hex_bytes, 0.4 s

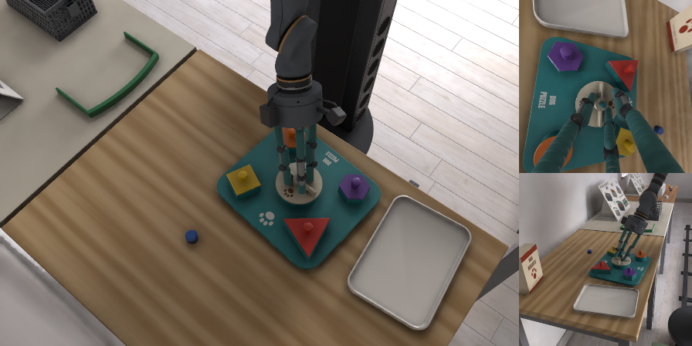R 60 930 481, 7 85 -52, 10 -52 -85, 38. Camera 996, -2 88 47, 100 2 0

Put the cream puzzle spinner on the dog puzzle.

80081E7AE800800800A9E
